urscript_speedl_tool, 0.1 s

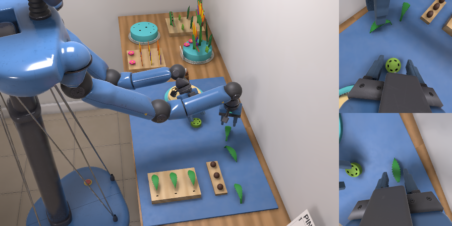R 274 1292 1331, 4 98 18, 98 0 -19, 43. L 130 1302 1385, 41 77 -49, -77 0 -64, 64. Base. Camera 2193, 0 68 73, 100 0 0

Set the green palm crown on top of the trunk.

speedl(in_tool([0.000, 0.000, 0.000, 0.00, 0.00, 0.00]), a=5) # right
rq_move(138) # right
speedl(in_tool([-0.013, -0.002, 0.019, 0.00, 0.00, 0.00]), a=5) # left
rq_move(81) # left
set_base([0.000, 0.000, 0.00])
